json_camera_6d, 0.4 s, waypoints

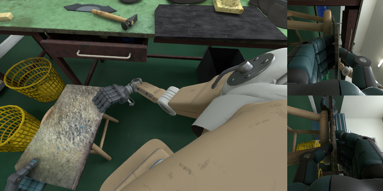R -244 54 665, -77 47 -44, 9 -59 -80, 1, tips 0 -18 179, 43 9 183, 14 9 183, -14 9 183, -43 9 183. L -472 304 511, 22 -85 48, -1 -50 -87, 2, tips 0 17 179, 43 -10 183, 14 -10 183, -14 -10 183, -43 -10 183. Camera 1061, 1 -52 -85
{"right": {"position": [-0.244, 0.054, 0.665], "rotation": [0.633, 0.658, -0.409, 0.094, -0.590, -0.802], "gripper": 0.001, "thumb": [0.000, -0.018, 0.179], "index": [0.043, 0.009, 0.183], "middle": [0.014, 0.009, 0.183], "ring": [-0.014, 0.009, 0.183], "little": [-0.043, 0.009, 0.183]}, "left": {"position": [-0.472, 0.304, 0.511], "rotation": [-0.975, -0.189, 0.113, -0.005, -0.495, -0.869], "gripper": 0.002, "thumb": [0.000, 0.017, 0.179], "index": [0.043, -0.010, 0.183], "middle": [0.014, -0.010, 0.183], "ring": [-0.014, -0.010, 0.183], "little": [-0.043, -0.010, 0.183]}}

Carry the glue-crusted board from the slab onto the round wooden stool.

{"right": {"position": [-0.245, 0.060, 0.674], "rotation": [0.634, 0.662, -0.401, 0.094, -0.580, -0.809], "gripper": 0.000, "thumb": [0.000, 0.005, 0.169], "index": [0.043, -0.002, 0.178], "middle": [0.014, -0.001, 0.178], "ring": [-0.014, 0.000, 0.179], "little": [-0.043, -0.001, 0.178]}, "left": {"position": [-0.472, 0.306, 0.520], "rotation": [-0.977, -0.186, 0.102, 0.001, -0.486, -0.874], "gripper": 0.000, "thumb": [0.000, -0.005, 0.168], "index": [0.043, 0.001, 0.179], "middle": [0.014, 0.001, 0.179], "ring": [-0.014, 0.001, 0.179], "little": [-0.043, 0.001, 0.179]}}
